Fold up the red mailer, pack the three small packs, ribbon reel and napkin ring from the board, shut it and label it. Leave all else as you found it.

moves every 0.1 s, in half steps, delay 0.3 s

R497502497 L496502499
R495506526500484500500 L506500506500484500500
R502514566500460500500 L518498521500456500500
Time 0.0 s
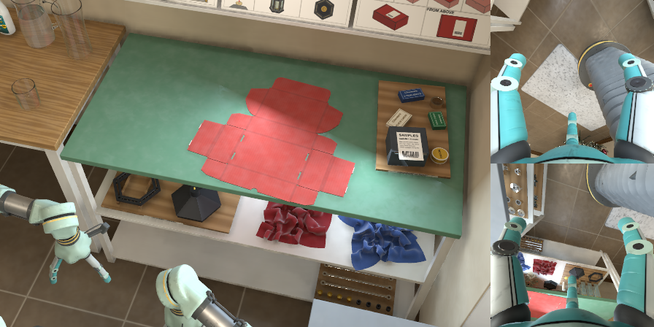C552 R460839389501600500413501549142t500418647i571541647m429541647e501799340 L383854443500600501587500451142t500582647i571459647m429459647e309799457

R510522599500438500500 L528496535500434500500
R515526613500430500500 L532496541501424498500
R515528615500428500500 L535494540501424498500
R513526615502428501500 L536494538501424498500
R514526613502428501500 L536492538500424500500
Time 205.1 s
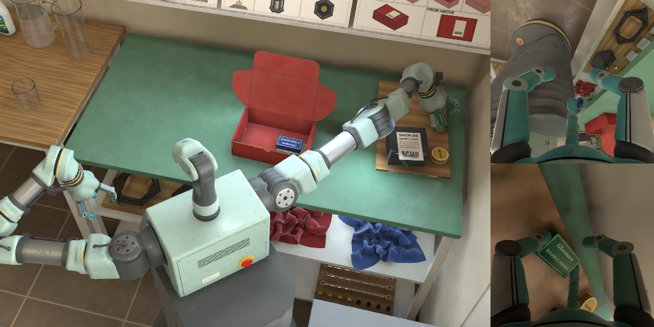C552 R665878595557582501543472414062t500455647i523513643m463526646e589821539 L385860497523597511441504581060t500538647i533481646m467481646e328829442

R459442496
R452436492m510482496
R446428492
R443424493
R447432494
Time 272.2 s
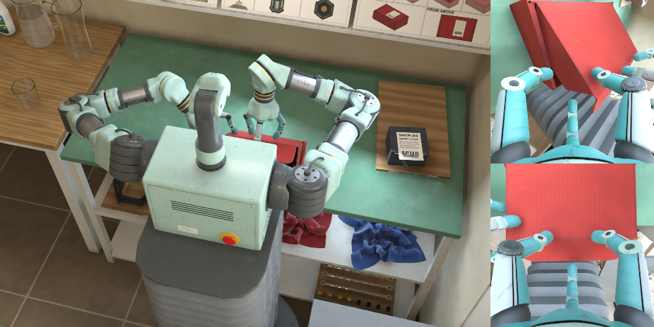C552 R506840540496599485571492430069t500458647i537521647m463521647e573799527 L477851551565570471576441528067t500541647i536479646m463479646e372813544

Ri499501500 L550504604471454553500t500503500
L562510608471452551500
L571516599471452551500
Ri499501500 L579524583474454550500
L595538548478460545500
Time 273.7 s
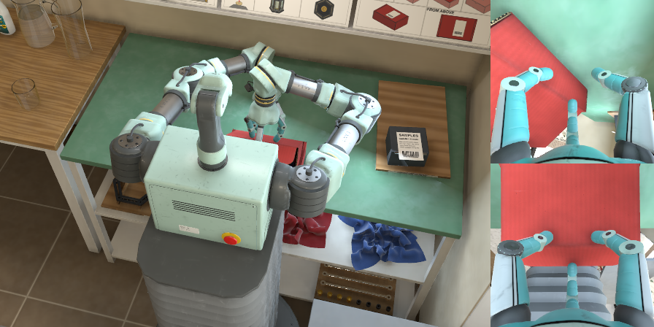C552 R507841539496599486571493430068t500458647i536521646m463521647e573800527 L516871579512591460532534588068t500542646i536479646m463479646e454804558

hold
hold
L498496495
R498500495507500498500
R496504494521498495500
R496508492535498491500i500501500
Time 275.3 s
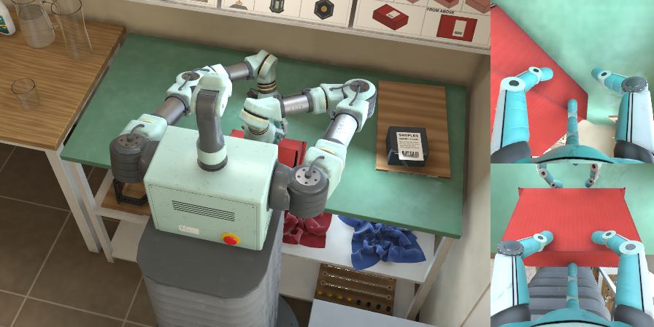C552 R506847539509593537573519434069t500458647i536521646m463522646e568787531 L517874577513591461533533588068t500542646i536479646m463479646e454805558

R504534512495500502500e508502494
R499536497500500500500m503497500e497500503
R493536483507500498500e479498512
R492534474503500499500t500502500i497500500m504498499e477500511 Lm500499500
R492532474489500502500t500507499i491497499m510495498e497510501
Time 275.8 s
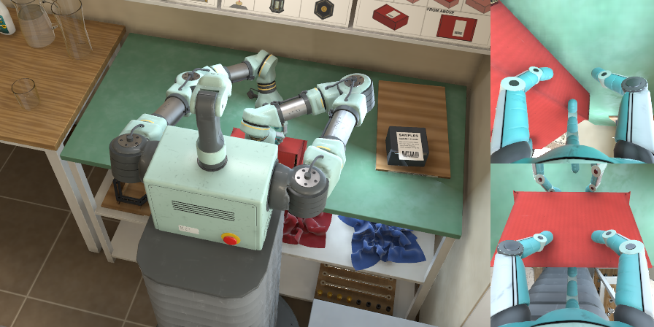C552 R507854543509592538573520435071t500458647i537520646m460522647e568785531 L517874577513591461533533588068t500542646i536479646m463480646e454805558

R495532479475500506500e518524490
R495530483470500508500i491497499m508496499
R498530489470500508500t500504499i493497499m507496499
R497532490474500508500t500494501i504504501m496502501
R498526495482500504500i506506501 L492482499503498499500
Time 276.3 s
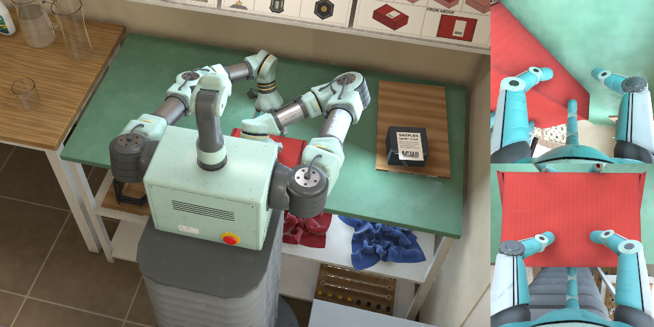C552 R506862539508594532573516433059t500463646i533517646m467519646e567787531 L517874577513591461533533588068t500542646i536479646m464479646e454805558

R498514495490500503500i508507501m493504501 L485458501508496496500
R499496497i507507502 L476434502513494494500
R500474500t500496501i507508502 L471424503513494492500
R511454504499498502500t500508500i493498501m508496500 L461426503513496492500
R532440507503498503500t500512500m510494500 L440434502510496495500
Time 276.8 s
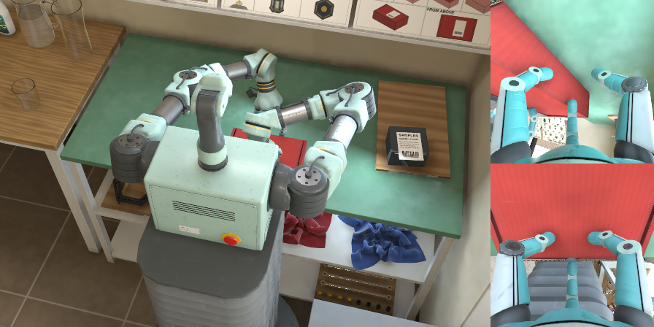C552 R506867537504598518572509431063t500461646i534517645m465520647e570791530 L515870578514592464532530590068t500542646i536479646m464479646e447803561

R561448508506496508500t500512500m510494500 L417444501
R591462513509494512500t500512500i489493500m510494500 L400454501501498498500
R611474516509492516500t500505500i491494500m504498500 L392460500e396490500
R621480517511492517500t500506500i496497500m504498500 L388464499
R624480516511492517500t500501500i498499500 L388464493501494498500t500496500i496503500m504502500
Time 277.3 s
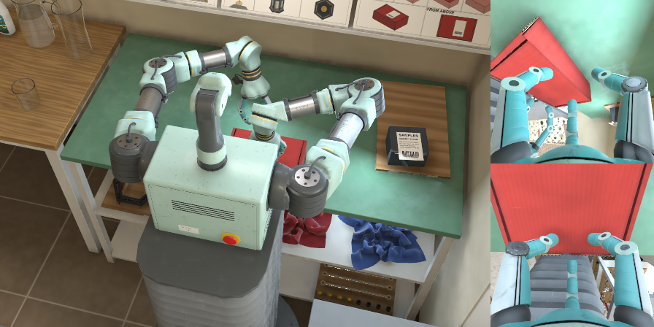C552 R513858539500598519573513433047t500470647i529517647m473515647e584784522 L503855579520594473530521593068t500542646i536479646m464479646e425796565

R622482515511494517500t500513495i485491493m516491493 L390468483501484496500
R621480517511494517500t500501500i497499500m503498500 L400472471500474494500t500496500m504502500
R621480517511492517500t500509497i489494495m510494496 L413478463499466491500t500496500i496502500m504503500
R599484513510494514500t500495502i506503503m494503503 L429482460499462491500t500496500i496502500m504503500
R557490507506496508500 L438486459501460490500t500496500i496502500m504503500
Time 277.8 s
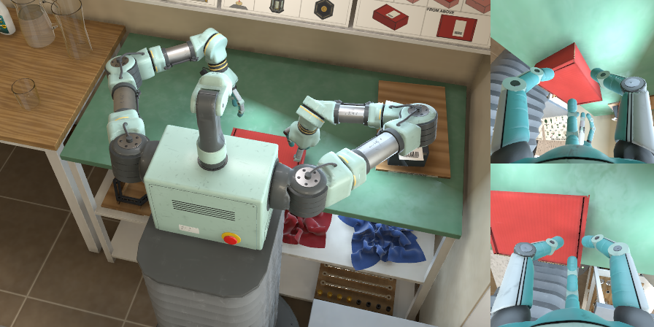C552 R540853543486595527574528439022t500481645i516509645m484510644e610783491 L477848578524594475524519595061t500539646i533481646m466480646e397795561

Rt500494502 L442488459501460490500t500496500i496502500m504502500
Ri503502501m497502501 L442488461501460490500t500496500i496502500m504502500
L452490466501468492500t500496500i496502500m504502500
L473494480t500496500i496502500m504502500
Lt500496500i496502500m504502500
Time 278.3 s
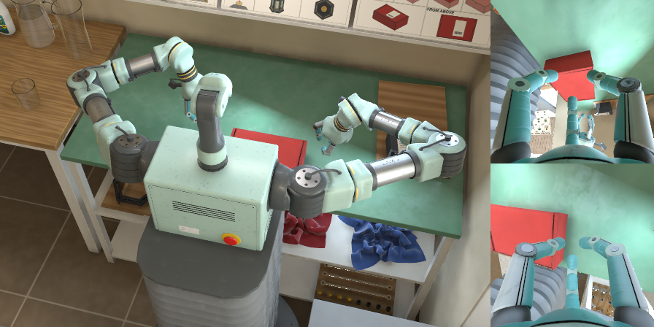C552 R556851546477593531574537443029t500478646i520511646m481511646e616783477 L462844569537592485495518598049t500533646i528484646m472484646e374799549

Lt500496500i496502500m504502500
Lt500496500i497502500m504502500
Lt500496500i497502500m504502500
Lt500496500i497502500m504502500
Lt500496500i497502500m504502500
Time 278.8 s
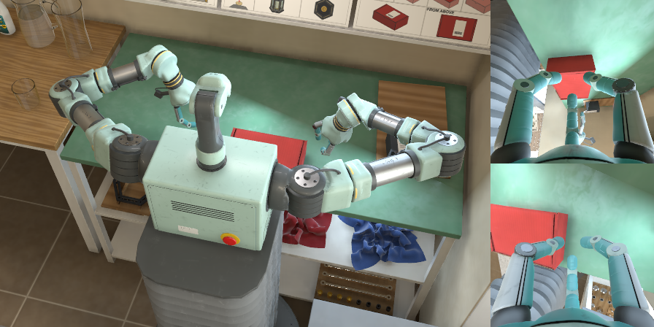C552 R556851546478593530574536443030t500477647i520512647m480512646e616783477 L458844566541591490485518597037t500527646i523487646m477487646e369800546

Lt500496500i496502500m504502500
Lt500496500i496502500m504503500
Lt500496500i496502500m504503500
Lt500496500i496502500m504503500
Lt500496500i496502500m504502500
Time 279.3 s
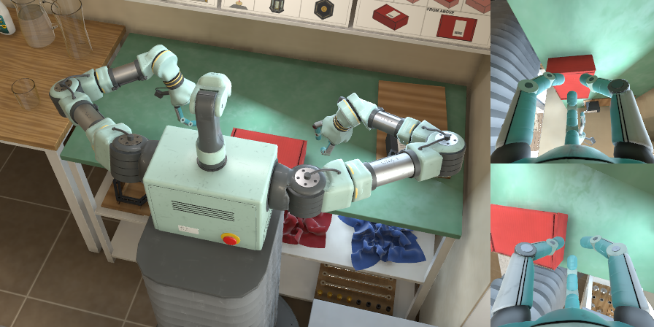C552 R556851546478593530574536443030t500477647i520512647m480512646e616783477 L458843566541591490485518597026t500521646i518489646m482490646e369799546

Lt500496500i496503500m504502500
Lt500496500i496503500m504502500
Lt500496500i496503500m504502500
Lt500496500i496502500m504503500
Lt500496500i496502500m505503500
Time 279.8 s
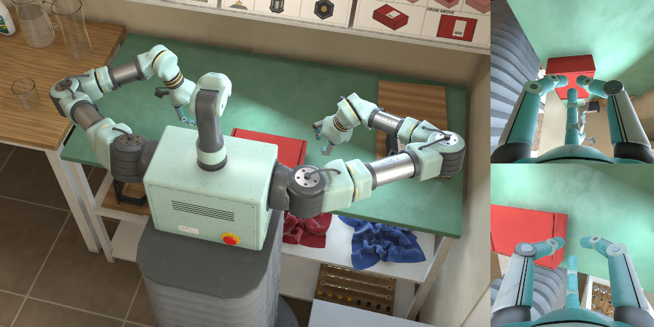C552 R556851546478593530574536443030t500477647i520512647m480512646e616783477 L458844566541591490485518597013t500515646i513492646m488493647e369799546

Lt500496500i496502500m505503500
Lt500496500i496503500m505503500
Lt500496501i496503500
Re497524501 Lt500495500i496502499
Re499540496 Lt500496498i494503497m507504496
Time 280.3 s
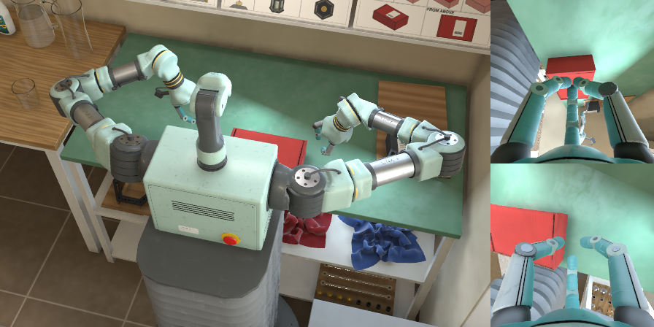C552 R556851546478593530574536443030t500477647i520512647m480512646e616783477 L458844566541591490485518597001t500509646i508495647m493496647e369799546

Re498552495 Lt500495497i493504496
Re495552496
Re496554494 Lt500495498i493504497m507504496
Re492552497
Re489552500
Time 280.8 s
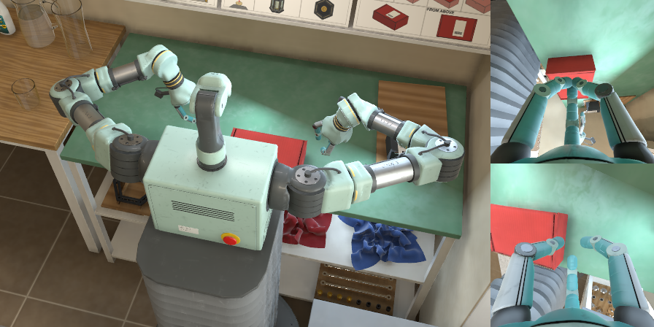C552 R556851546478593530574536443030t500477647i520512647m480512646e616791476 L458844566541591490485518597000t500508647i507496647m494497648e369800546

Re490550499 Li493504496
Re487552500
Re485554501
Re482556502 Li494504496
Re480556503 Lm506504496
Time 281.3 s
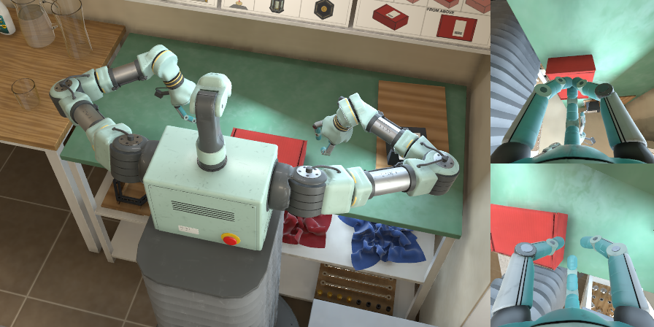C552 R556851546478593530574536443030t500477647i520512647m480512646e614803474 L458843566541591490485518597000t500508647i506497648m494497648e369800546

R498498499e477556505
Re477554505
Re475554506 Lt500496497m506503496
Re472554507
Re470554508
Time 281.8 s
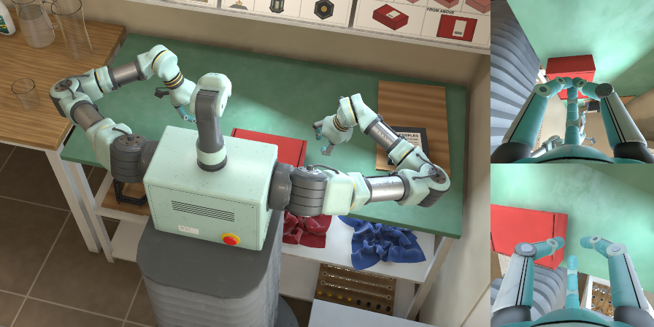C552 R556851546478593530574536443030t500477647i520512647m480512646e610815474 L458843566541591490485518597000t500508647i506497647m494497648e369799546

Re467554510
Re464552511
R518496491505500498500 Li495503497
R565494478520502490500
R610490464535504485500e542484368
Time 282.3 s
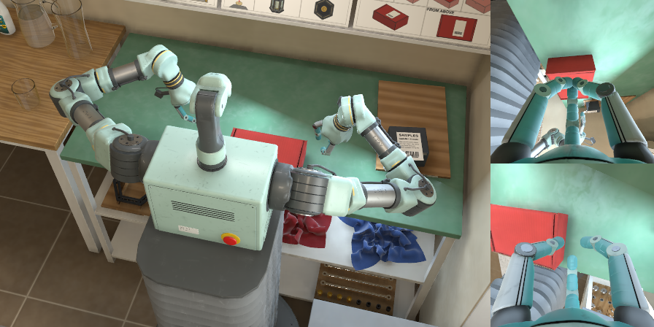C552 R556851546478593530574537443030t500477647i520512647m480512646e603828475 L458844566541591490485518597000t500508647i506497647m494497647e369800546

R635490458541506485500
R634492456539504486500
R616496452532504486500
R598498445528502486500
R587500439527502488500
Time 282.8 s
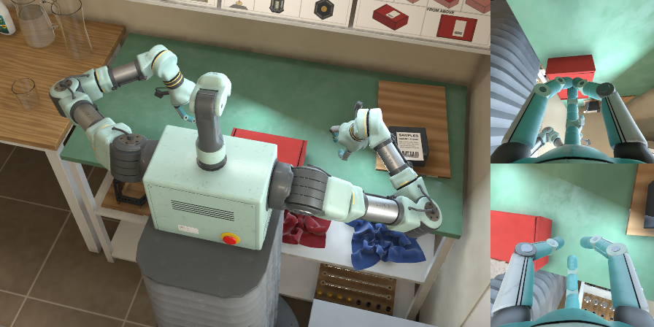C552 R575850541486586549575542449030t500477647i520512647m480512646e609826448 L458843566541591490485518597000t500508647i506497647m494497647e369800546

R588504429527504488500
R594510420530506487500 Lm505503497
R606518421537506485500
R615532432545506482500
R609554460552506478500 Lt500496498
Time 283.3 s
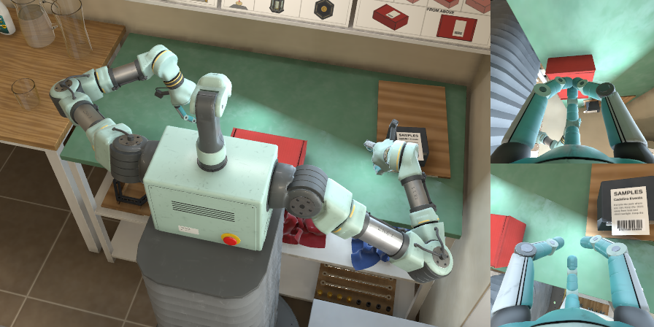C552 R598850528494573568579546458030t500477647i520512647m480512646e601828417 L458844567541591490485518597000t500508647i506497647m494497647e369800546

R587568486553508476500
R552552501538508483500
R520524503
hold
R497498497501500498500
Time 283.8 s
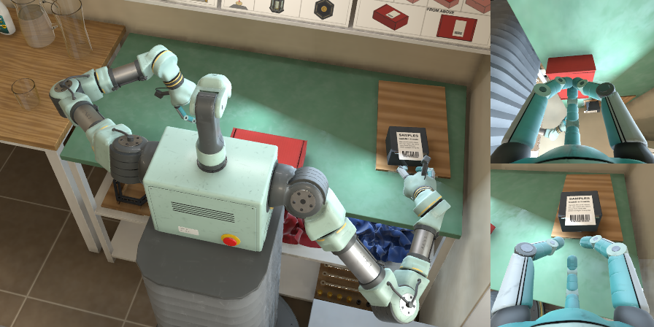C552 R622860518506543590584547472030t500477647i520512647m480512646e580845407 L458843566541591490485518597000t500508647i506497647m494497647e369800546

hold
Li495503497
R500496500
R500498506
R501506528
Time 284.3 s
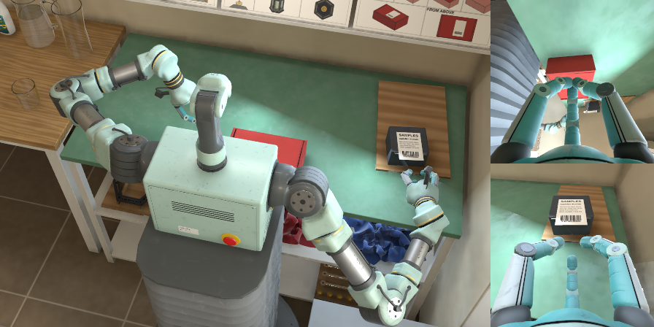C552 R623861518508539592584546473030t500477647i520512647m480512646e578846407 L458843566541591490485518597000t500508647i506497647m494497647e369800546

R501512551
R502516566
R502514566 Li496503497
R502508560
R503502552
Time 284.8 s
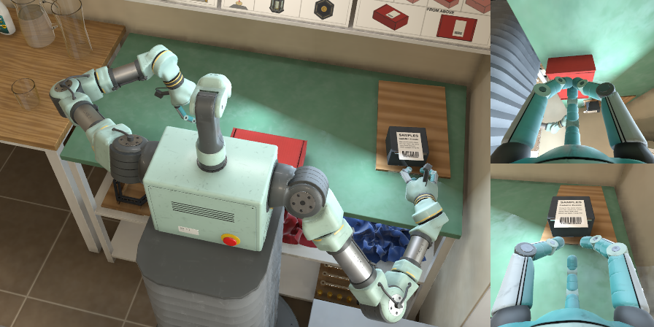C552 R624863525508539592585546473030t500477647i520512647m480512646e581848414 L458843566541591490485518597000t500508647i506497647m494497647e369800546

R502498547
R502498543500498500500
R501496528
hold
Lt500497498
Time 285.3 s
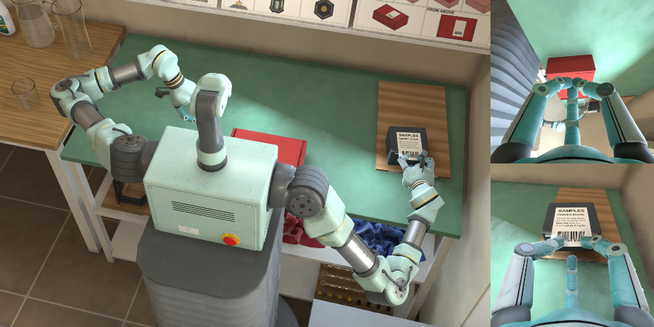C552 R625865538508539592584546473030t500477647i520512647m480512646e585850425 L458843566541591490485518597000t500508647i507497647m494497647e369800546

Rt500505500i496498500m504498500
hold
R498496499t500505500i496498500m504498500
Rt500505500i496497500m504498500
Rt500505500i496497500m504498500
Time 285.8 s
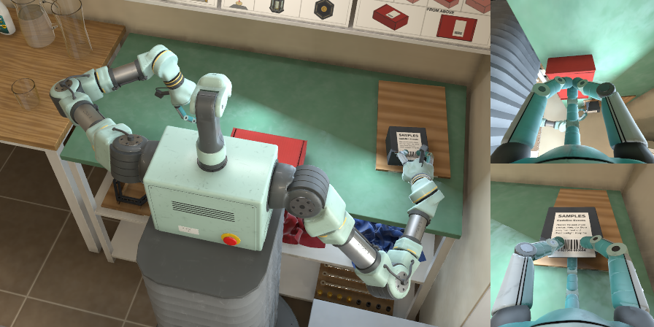C552 R625865541507539592585546474027t500479647i519511647m481511646e585850426 L458843566541591490485518597000t500508646i507497647m494497647e369800546

Rt500505500i496497500m504498500
Rt500505500i495497500m504497500
Rt500505500i495498500m504497500
Rt500505500i495498500m504497500
Rt500505500i495497500m504498500
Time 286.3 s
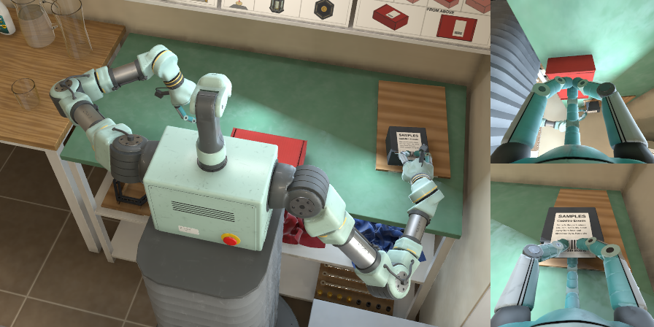C552 R625865541507539592585546474013t500487647i513507647m487508647e586850426 L458844566541591490485518597000t500508646i507497647m494497647e369800546

Rt500505500i495497500m505498500
Ri495497500m505497500
Rt500507496i490495494m510495494
Rt500519487i476486480m524486481
Rt500529477i465480464m535480465
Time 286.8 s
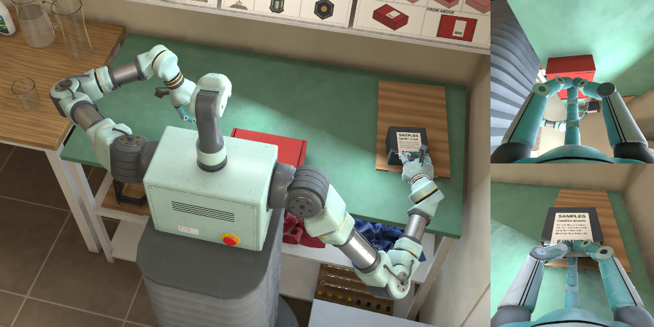C552 R625865541507539592585546474003t500492647i508504648m490506648e585850426 L458843566541591490485518597000t500508646i507497647m494497647e369800546

Rt500531475i463480461m537479462
Rt500530476i464481462
Rm535480465
Ri464480463
R499502496t500529477
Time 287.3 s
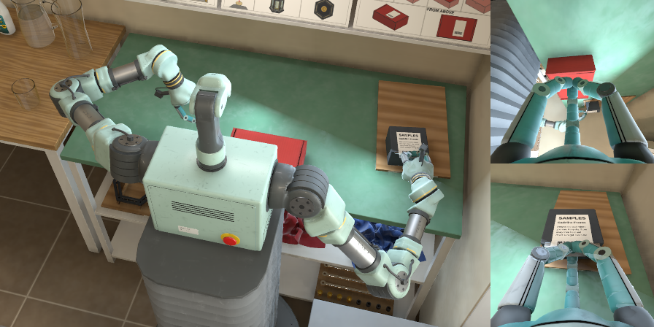C552 R625864541508538592585546474000t500495645i506502646m494504645e586850426 L458844567541591490485518597000t500508646i507497647m494497647e369800546

hold
R499500496
hold
hold
hold
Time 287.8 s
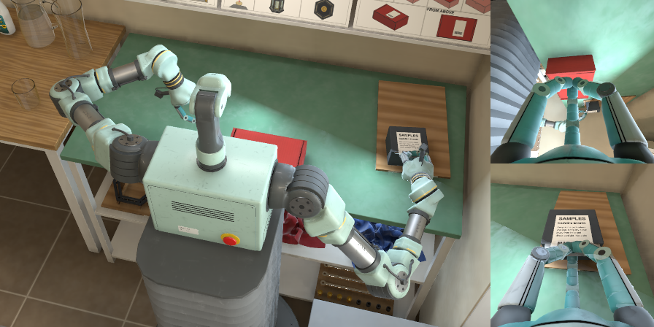C552 R625864541508538592585546474000t500495645i506502646m494504645e586850426 L458844567541591490485518597000t500508646i507497647m494497647e369800546

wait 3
R500502483e494504494
R498502470
R496502456
R496502450 Lm504502497
R495502443
R495502437
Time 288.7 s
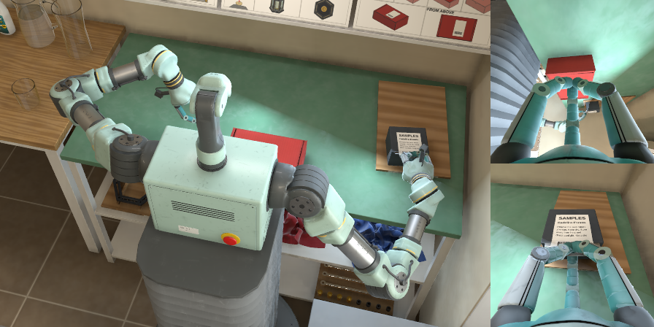C552 R625864539508538592585546474000t500495645i505502646m494505645e584850423 L458844567541591490485518597000t500508646i507497647m494497647e369800546

R493498434498500499500t500527480i466482467m530480470
R493494434496500501500t500522485i471485475m524482478
R493486442485500501500t500521486i473486477m523483480
R494478451471500503500
R495472465461500503500 Li495503497
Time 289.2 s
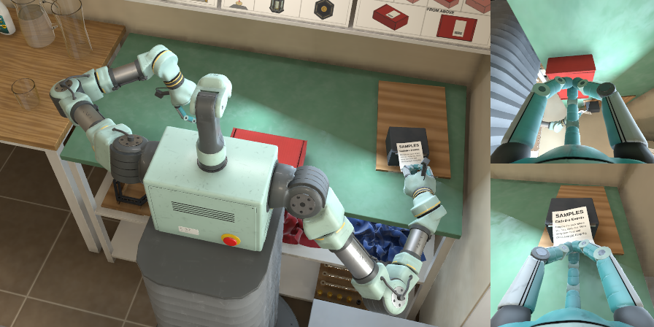C552 R624864525508539592585546473000t500495645i506502646m496505645e581847411 L458843566541591490485518597000t500508646i507497647m493497647e369800546

R498472474459500503500
R499480485471500503500
hold
hold
hold
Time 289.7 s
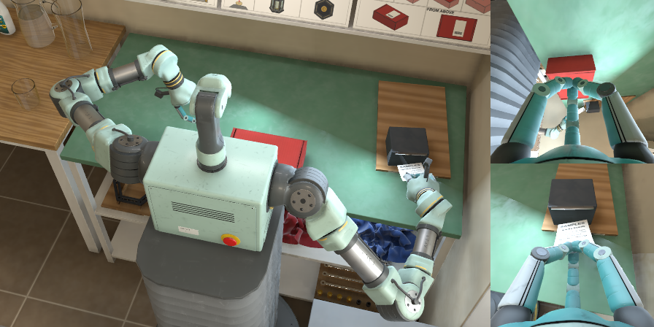C552 R623860516507560579584540463000t500495646i506502646m495505645e591833405 L458843566541591490485518597000t500508646i506497646m493497647e369800546

hold
R482448504493504502500e524478510
R463400515485506505500e553448525
R441376541482508509500t500523484i471485474m525482477 Lm505503498
R429394564482510510500
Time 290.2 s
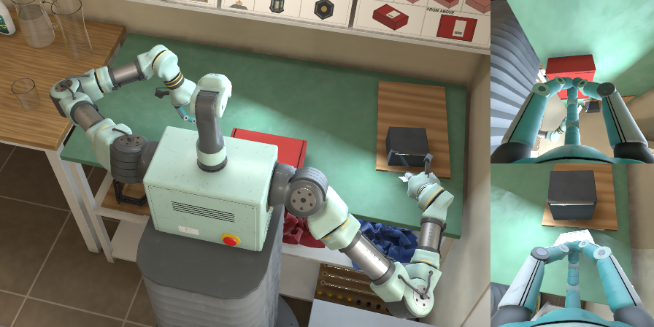C552 R623860515506563577583539461000t500495646i506502646m495505645e593831406 L458843566541591490485518597000t500508646i506497646m493497647e369800546

R427424574485508507500i471485475m524483478
R436444575487506506500t500524483i469484472m527481475
R442460569492504506500t500527480i466482468m529480471e564392588
R454470552494504504500t500530477i464481463m532478466
R464480536
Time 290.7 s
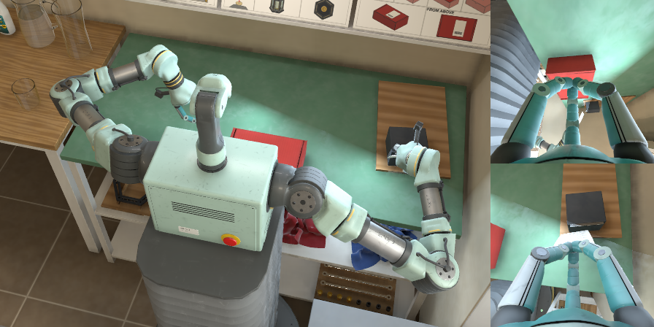C552 R609838527507573568578538451000t500495646i506502646m495505645e611813422 L458844567541591490485518597000t500508646i507497646m494497647e369800546

R472484526497502501500e520440545
R474486525497502501500t500527479i466482466m530480470e512480544
R477486524497502503500t500523484i471485474m525482477e502516554
R474490527497502503500t500522485i472485476m524483479
R473488529t500521486i472486477m523483480
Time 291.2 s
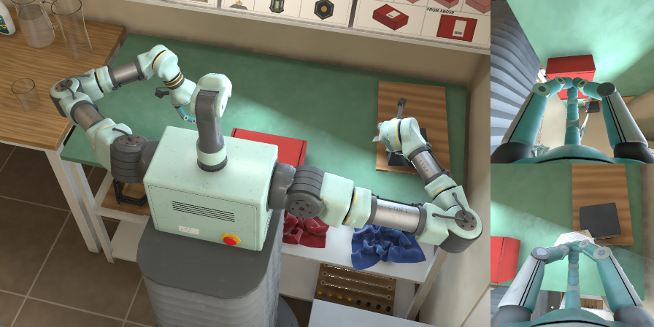C552 R600833538508576564576537447000t500495645i506502646m496505645e619795435 L458843566541591490485518597000t500508646i507497646m494497647e369800546

R458486536495502502500
R435482547492504504500
R411480556490506505500
R390478559490506505500
R374480558488508504500e467486660 L501498498
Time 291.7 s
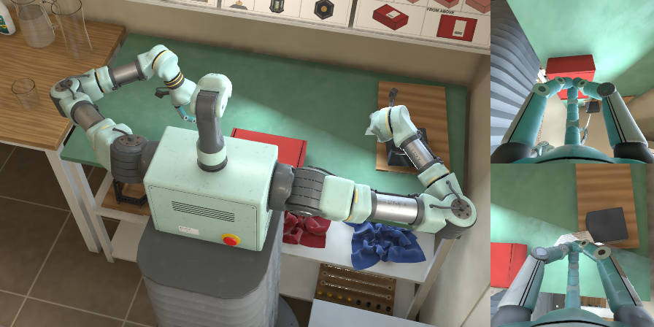C552 R593831545507579561574537444000t500495646i506502646m496505645e617806452 L458843566541591490485518597000t500508646i507497646m494497647e369800546

R363484547488508504500e462454656 L518502496499498502500
R358488537486508504500e456432650 L540506495499496504500
R356496519486508504500e450428637 L558510493499496504500
R355502509485508505500t500523484i471485474m525482477e435426632 L561510494501496504500
R356510494485510505500t500526481i468483470m528481473e425426622 L560510493501496504500
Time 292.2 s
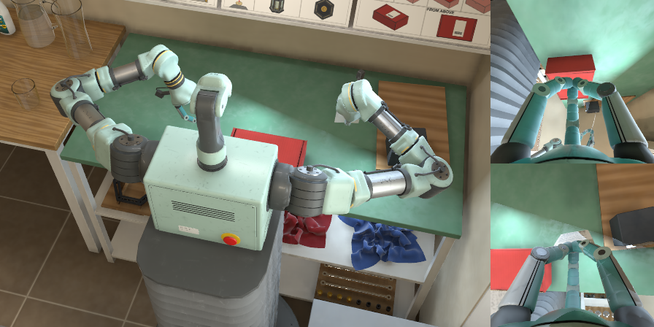C552 R566828558508584553569534436000t500495646i506502646m496505645e610802487 L460844566540591490484518597000t500508646i507497646m494497647e372800548

R357514484485510505500t500528478i465482465m531479468e411430615 L560510493501496504500
R358522482483510505500t500530477i464481463m532478466e405436607 L560510493501496504500
R363528486483512507500e396456597 L560510493501496504500
R386546498483512505500t500529477e403492578 L560512491501496504500
R414554510485510505500e421510555 L561510494499496504500
